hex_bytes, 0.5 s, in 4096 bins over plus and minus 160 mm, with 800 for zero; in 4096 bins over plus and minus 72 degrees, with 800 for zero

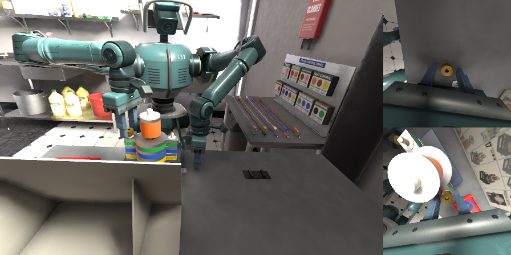R -174 259 481, 0 100 1, -35 1 -94, 34. L 40 414 547, 0 100 -1, -7 -1 -100, 46. Base. Camera 1253, 2 45 89, 100 -5 0

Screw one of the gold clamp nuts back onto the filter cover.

8048008048047FB4FEFF680080080080080080094D800800800
